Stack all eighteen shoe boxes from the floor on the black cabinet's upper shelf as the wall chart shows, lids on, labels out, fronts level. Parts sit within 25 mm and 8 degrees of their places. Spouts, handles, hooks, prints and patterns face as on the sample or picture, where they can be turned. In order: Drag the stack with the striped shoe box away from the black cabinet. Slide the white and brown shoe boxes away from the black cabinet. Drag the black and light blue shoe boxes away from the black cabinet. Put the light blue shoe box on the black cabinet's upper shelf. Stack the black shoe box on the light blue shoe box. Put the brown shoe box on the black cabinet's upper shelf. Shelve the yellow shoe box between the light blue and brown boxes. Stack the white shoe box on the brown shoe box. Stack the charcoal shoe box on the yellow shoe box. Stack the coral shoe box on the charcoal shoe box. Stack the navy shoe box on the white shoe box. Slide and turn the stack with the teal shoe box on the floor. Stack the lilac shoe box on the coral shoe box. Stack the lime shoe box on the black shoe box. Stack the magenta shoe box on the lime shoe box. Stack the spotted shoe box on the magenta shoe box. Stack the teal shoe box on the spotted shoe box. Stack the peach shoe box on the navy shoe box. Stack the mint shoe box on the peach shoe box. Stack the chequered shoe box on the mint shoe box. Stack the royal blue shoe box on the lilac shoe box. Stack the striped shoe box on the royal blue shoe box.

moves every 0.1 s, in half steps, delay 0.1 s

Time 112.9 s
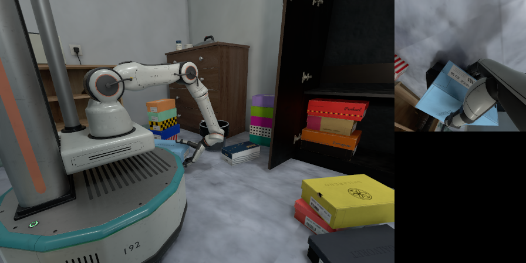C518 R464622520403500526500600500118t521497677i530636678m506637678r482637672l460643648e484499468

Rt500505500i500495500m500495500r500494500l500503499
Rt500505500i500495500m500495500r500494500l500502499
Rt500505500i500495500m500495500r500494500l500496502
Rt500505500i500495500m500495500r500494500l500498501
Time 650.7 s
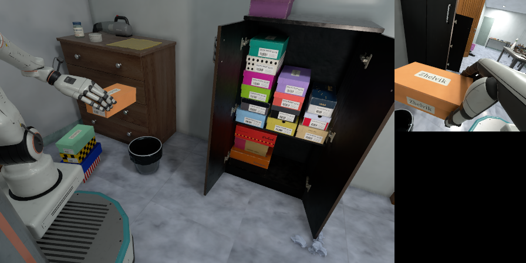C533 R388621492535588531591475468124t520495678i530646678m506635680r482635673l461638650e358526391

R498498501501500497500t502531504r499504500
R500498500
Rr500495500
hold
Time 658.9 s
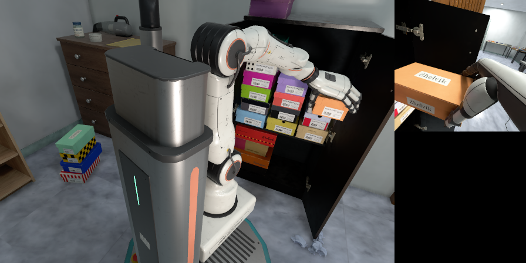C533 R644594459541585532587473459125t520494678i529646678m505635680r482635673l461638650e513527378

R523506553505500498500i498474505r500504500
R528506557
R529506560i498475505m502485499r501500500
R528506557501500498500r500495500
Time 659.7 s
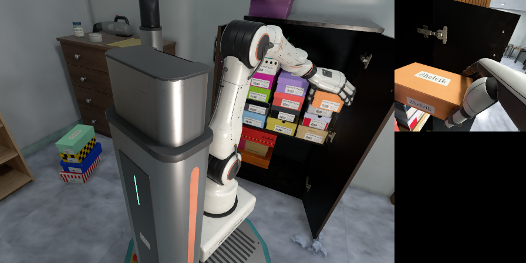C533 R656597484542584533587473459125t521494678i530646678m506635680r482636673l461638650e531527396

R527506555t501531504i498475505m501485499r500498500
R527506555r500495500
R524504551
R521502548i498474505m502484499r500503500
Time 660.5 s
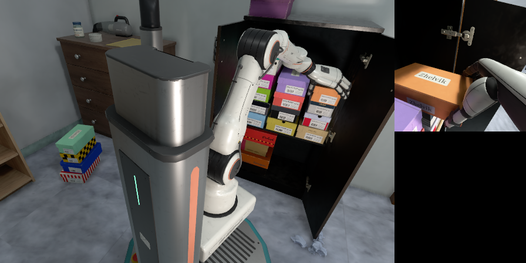C533 R666600506542584533587473459125t520494678i530645678m506635680r482638673l461638650e545534415

R508504520
R506502513t503531504i498474505m501484499r500504500
R502500505
hold
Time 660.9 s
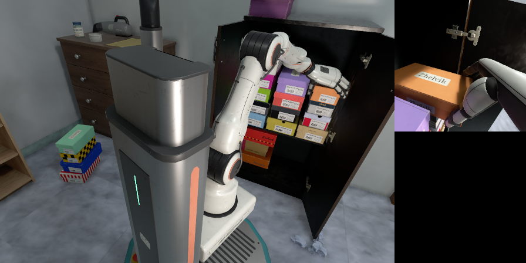C533 R668602510542584533587473459125t520494678i530645678m506635680r482637673l461638650e548536419

Ri498475505m502485499r500495500
hold
hold
Ri498474505m501484499r500504500
hold
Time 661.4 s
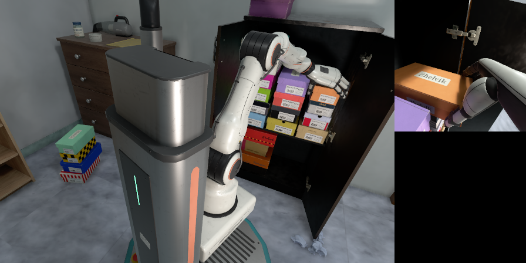C533 R668602510543584534587472459125t521494678i530646678m506635680r482635673l461638650e548536419

R499496497i498475505m501485499r500502500
Rr501495500
hold
Rr500498500
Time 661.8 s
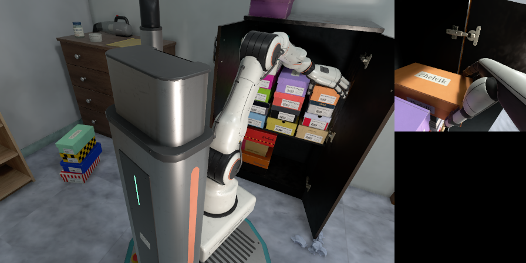C533 R668602510543584534587472459125t521494678i530646678m505635680r482635673l461638650e548536419

Ri498474505m502484499r499504500
R498498499
R498502499i498475505m501485499r501500500
R499508497m501485499r501495501
R501510498
R501510498
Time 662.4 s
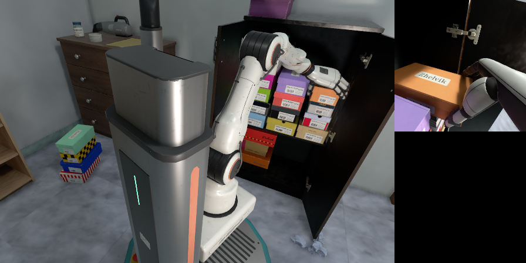C533 R668603510543584534587472459125t521494678i530646678m505635680r483635673l461638650e548536419

R499508497i498474505m502484499r499500500
R499498497
hold
hold
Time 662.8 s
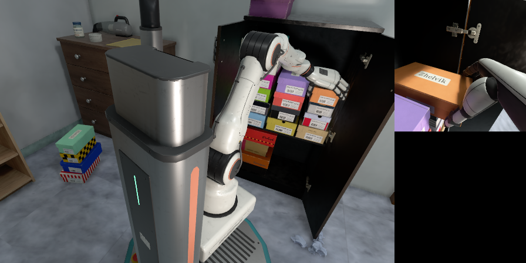C533 R668604510543584534587472459125t521494678i530645678m506635680r482635673l461638650e548536419

hold
Rt501531504m501485499r501498500
hold
Rt501528504i498476505m501486500r500499500
R498498499t500513503i499490503m501494500r499500500
Rt501500500i500499500m500501500
Rt501500500i500501500r500501500l500501500
Rt500501500m500501500r500502500l500502499
Rt500501500i500502499m500502500r500503500l500502499
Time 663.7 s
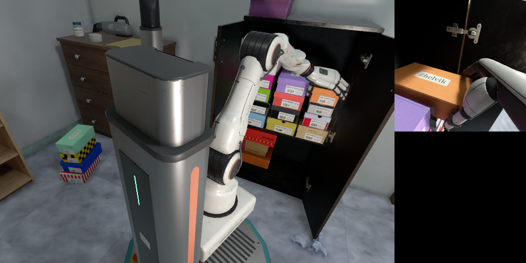C533 R668604510543584534587472459130t521490677i530647678m506636680r482635673l460639650e548536419

Rt500499500i500508497m500504500r500505500l500504498
Rt501493498i499508496m500512498r501511499l499509495
Rt501492497i499509495m500512498r501513498l499509495
Ri500504497m500509497l500505497
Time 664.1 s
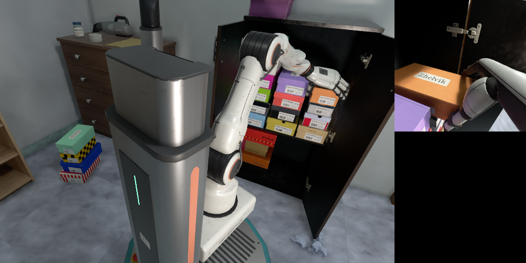C533 R668604510543584534587472459136t521487676i530651676m506642680r482642673l461641649e548536419

Rt500498499l500505497
R501494498i501505496l499505497
R501490498i501507496r500501500
R499480497i500502498
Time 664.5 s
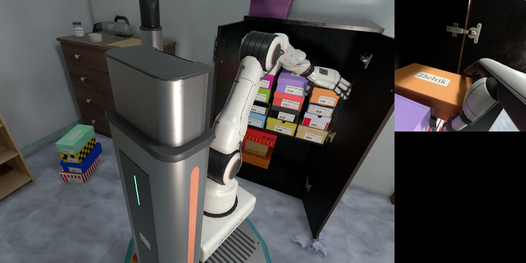C533 R668604510543584534587472459136t521482674i530652676m506651677r482651671l461646646e548536419

R497468497i500497502
R495460490
R492460482
R487468472
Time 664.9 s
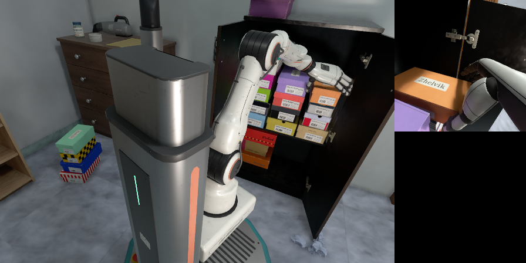C533 R668598510543584534587472459136t521482674i530652675m506651677r482652671l460647646e547535418

R482476462499502502500
R482484457500504506500
R481492459498506510500t500501501i500499501m500499501r500499501l500498501
R484496467498510516500t500506502i500494502m500494501r500493501l500494503
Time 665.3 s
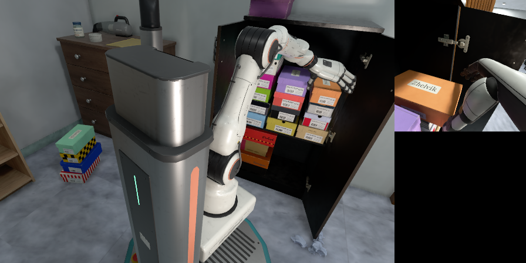C533 R664593502542585533587474457136t521482674i530651676m506651677r482652671l460647646e543532412

R489498477498512523500t500511502i500488502m500488501r500488501l500491505
R491496484497512526500t500511502i500489502m500489501r500489500l500490504
R491498488496512528500t500507500i500492500m500488500r500488500l500489504
R490500492497512525500t500509500i500490500m500488500r500488500l500493503
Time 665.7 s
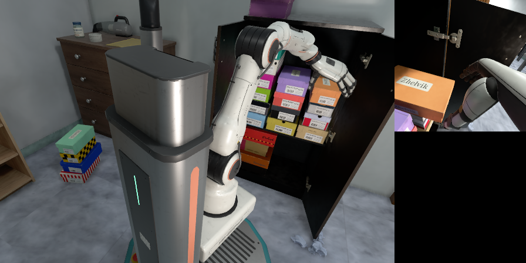C533 R661593497531590529586487451126t522492676i530640678m506640678r482641672l461635652e544532412

R491504495499510521500t500512500i500489500m500488500r500487500l500492502
R495506496499506515500t500513500i500488500m500488500r500487500l500489501
R499510497499502508500t500513500i500488500m500488500r500488500l500487500
R500514500499500504500t500512500i500488500m500488500r500488500l500489500
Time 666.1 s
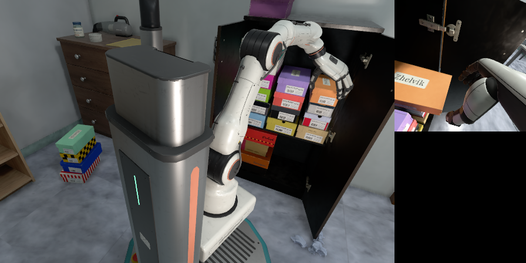C533 R658594496518595526583499444098t522506677i530626678m506625678r483624672l461622655e548535415

R501514503t500511500i500488500m500488500r500488500l500489500
R501514503t500511500i500488500m500488500r500488500l500490500
R501516503t500510500i500488500m500488500r500489500l500496500
R501516503t500510500i500494500m500495500r500495500l500498500
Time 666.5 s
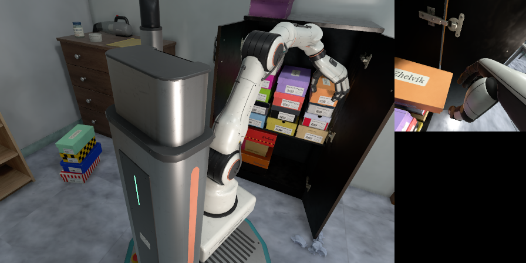C533 R659597496517595526583501444067t522520677i530610678m506609678r483608672l461606655e549535417

R501516503t500509500i500495500m500495500r500496500l500499500
R501514503t500503499i500496499
R501514503t500499500i500499500m500499500r499500500
R502512505t500501500i500499500m500499500r499500500
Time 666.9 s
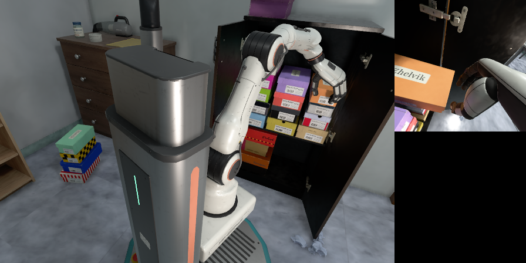C533 R659601497517595526583500444048t522531676i530602678m506601678r483601672l461604655e550536417

R504512508t501515498i500494499m500496499
R507506511t500502500i500499500m500499500r500499500
R509502512t499498501m500501500
R512500515t499494501
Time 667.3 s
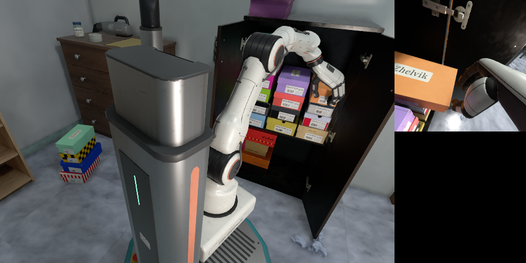C533 R660604499517595526583500444037t522539675i530598677m506598678r482601672l461604655e551537419

R513500517
R517498523
R520498526
R525498530
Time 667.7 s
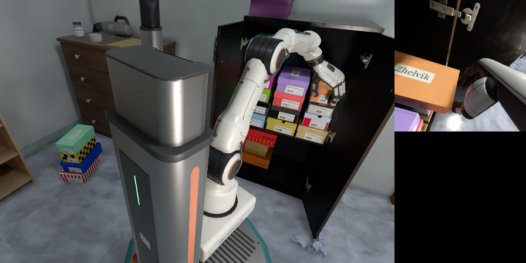C533 R663604503517595526583500444046t521533676i530600678m506600678r482601672l461604655e554540423

R531498532
R531498532
R526498527
R520498522
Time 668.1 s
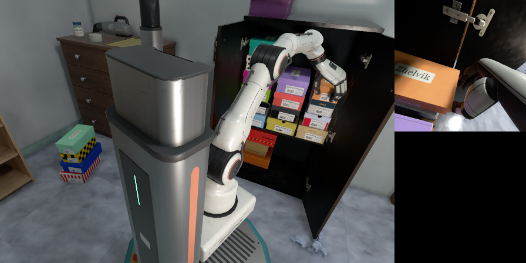C533 R669604511516595525583501444046t521533676i530600678m506600678r482601672l461604655e561547431

R515498516
R511498510
R507498505
R504498501
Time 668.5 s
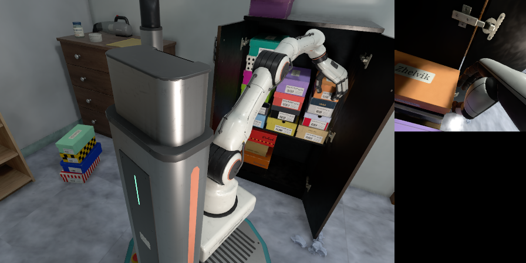C533 R673604515517595525583500444046t521533676i530600678m506600678r482601672l461604655e564553435

hold
R500498500
hold
hold
R495498490
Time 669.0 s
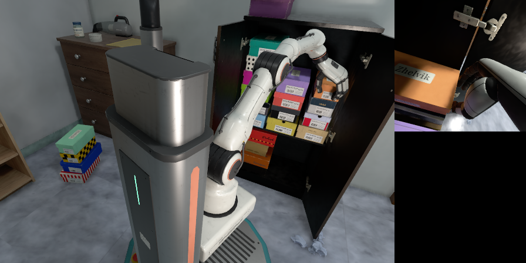C533 R674604515517595526583500445046t521533676i530600678m506600678r482601672l461604655e565553435

R492496482
R487494472
R484498467
R482498462
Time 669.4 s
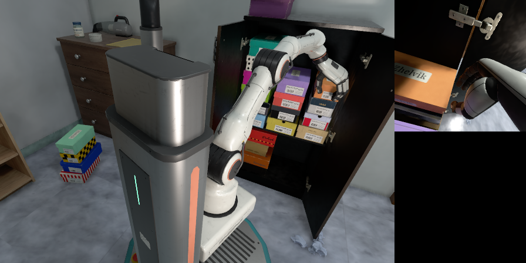C533 R672604512517595526583500444046t521533676i530600678m506600678r482601672l461604655e562550432

R480498461
R482498468
R485500476
R492500486
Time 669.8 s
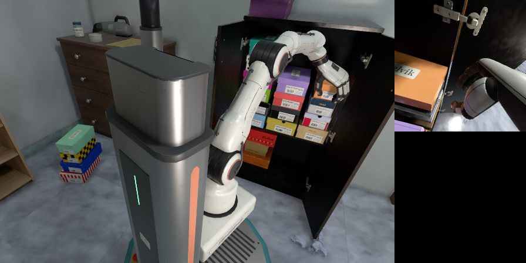C533 R668604505517595526583500445046t521533676i530600678m506600678r482601672l461604655e557543425

hold
hold
R495508490500502500500t500497500i500503500m500503500r501503500l500503500
R488520481t500491500i500509500m500509500r501509500l500508500
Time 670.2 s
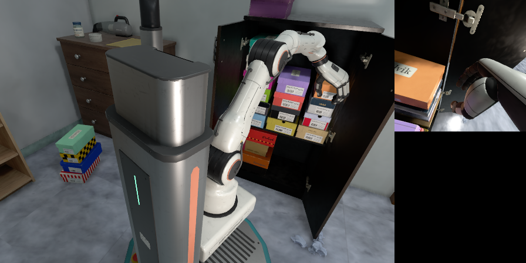C533 R667604503517595526583500444046t521533676i530600678m506600678r482601672l461604655e557542424

R479536469500504500500t500486500i500513500m500514500r500514500l500511500
R475548459500506500500t500483500i500516500m500516500r500516500l501512500
R470560449500510500500t500483500i500517500m500517500r500517500l500516499
R469570440500514500500t500483500i500517500m500517500r500517500l500517497
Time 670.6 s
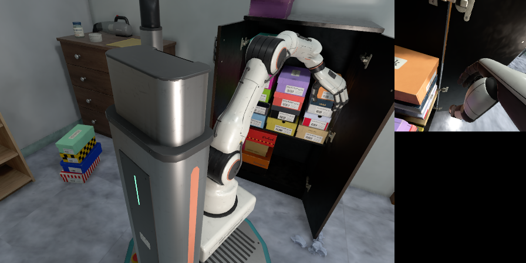C533 R664612497518595526582500442074t521519676i530614678m506615678r482615673l461616655e553538420

R471574434499518502500t500483500i500517500m500517500r500517500l500516496
R473576433499520502500t501483500i500515500m500516500r500516500l499514494
R477576430499524502500t501483499i500511501m500516500r500516500l499513494
R479576430497528501500t500486498i500513498m500514499r500513499l500507496
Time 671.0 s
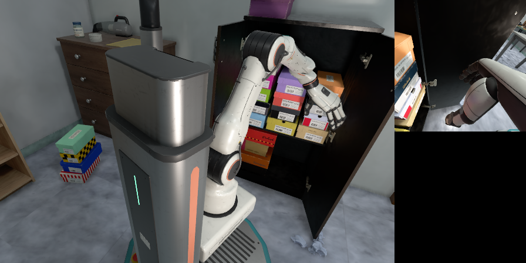C533 R658628483521595524574501432120t521496677i530638678m506637678r482638673l461638651e549535415

R480572431497532501500r500508499l500506497
R480570433499534502500l500506497
R482562438500532500500l499506497
R486556446498530499500l499504497
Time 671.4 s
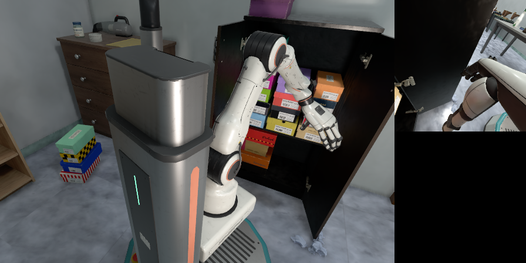C533 R653644468525595519556501417136t521482675i530651676m506651677r482651672l461645647e551536416

R489540460497524501500
R491526471497516501500
R495512485497508501500l500501500
hold
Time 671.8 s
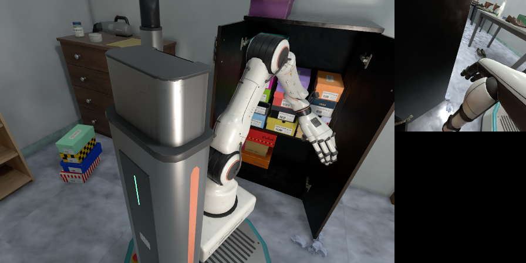C533 R651654459528595513541500409136t521482674i530651676m506651677r482651672l460648644e554538418

R500498500500500500500
hold
hold
hold
B494501505
